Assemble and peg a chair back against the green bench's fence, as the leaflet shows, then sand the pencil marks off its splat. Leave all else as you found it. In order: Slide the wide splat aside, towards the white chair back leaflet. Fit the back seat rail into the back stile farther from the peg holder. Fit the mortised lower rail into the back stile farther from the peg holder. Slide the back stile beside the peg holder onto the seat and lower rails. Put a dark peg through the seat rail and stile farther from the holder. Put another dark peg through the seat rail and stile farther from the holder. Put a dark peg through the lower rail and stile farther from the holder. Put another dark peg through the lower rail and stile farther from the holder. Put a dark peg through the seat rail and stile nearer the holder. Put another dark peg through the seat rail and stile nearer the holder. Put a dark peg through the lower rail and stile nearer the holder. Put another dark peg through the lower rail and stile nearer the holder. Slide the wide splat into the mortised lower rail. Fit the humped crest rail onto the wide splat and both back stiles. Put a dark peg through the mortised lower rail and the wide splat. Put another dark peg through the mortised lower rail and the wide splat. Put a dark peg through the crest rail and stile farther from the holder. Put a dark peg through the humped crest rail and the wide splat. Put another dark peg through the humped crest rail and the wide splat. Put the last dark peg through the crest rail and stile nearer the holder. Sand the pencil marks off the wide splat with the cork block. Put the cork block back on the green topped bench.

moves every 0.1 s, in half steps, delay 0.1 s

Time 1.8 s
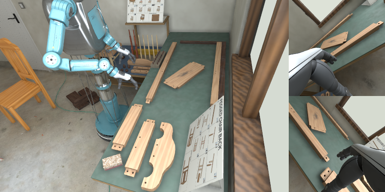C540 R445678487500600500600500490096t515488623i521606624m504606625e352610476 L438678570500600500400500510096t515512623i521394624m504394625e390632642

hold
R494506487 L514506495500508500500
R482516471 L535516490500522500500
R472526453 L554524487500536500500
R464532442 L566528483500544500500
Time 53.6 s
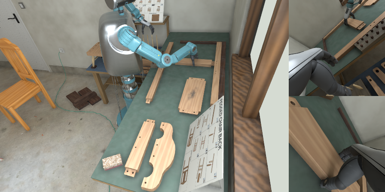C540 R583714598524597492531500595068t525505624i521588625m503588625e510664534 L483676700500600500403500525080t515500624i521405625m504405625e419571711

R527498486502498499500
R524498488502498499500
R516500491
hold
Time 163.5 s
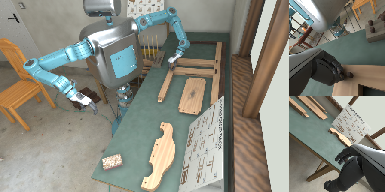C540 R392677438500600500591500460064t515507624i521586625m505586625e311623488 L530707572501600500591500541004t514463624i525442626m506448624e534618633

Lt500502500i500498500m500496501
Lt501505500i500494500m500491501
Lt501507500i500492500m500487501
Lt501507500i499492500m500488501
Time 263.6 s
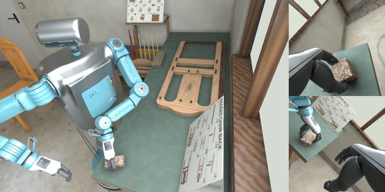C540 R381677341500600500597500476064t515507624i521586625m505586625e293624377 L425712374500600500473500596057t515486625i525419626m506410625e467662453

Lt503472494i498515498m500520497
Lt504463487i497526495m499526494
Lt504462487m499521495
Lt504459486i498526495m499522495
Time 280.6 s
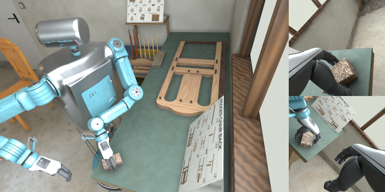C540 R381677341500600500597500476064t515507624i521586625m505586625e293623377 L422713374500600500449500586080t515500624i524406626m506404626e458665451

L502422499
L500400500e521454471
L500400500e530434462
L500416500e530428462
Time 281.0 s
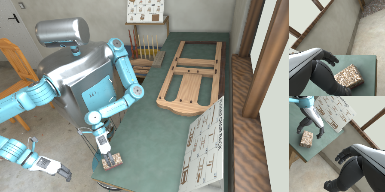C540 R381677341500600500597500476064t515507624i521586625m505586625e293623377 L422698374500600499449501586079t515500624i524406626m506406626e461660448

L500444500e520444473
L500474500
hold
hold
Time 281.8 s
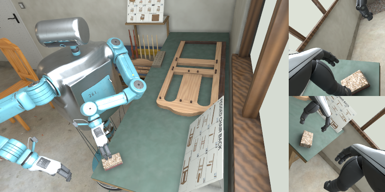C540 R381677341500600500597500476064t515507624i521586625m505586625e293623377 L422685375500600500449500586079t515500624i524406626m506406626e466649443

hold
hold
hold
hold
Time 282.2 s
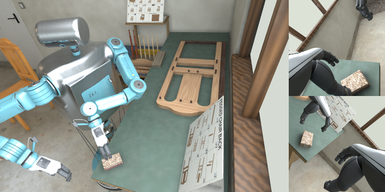C540 R381677341500600500597500476064t515507624i521586625m505586625e293623377 L422685374500600500449500586079t515500624i524406626m506406626e466649443

done
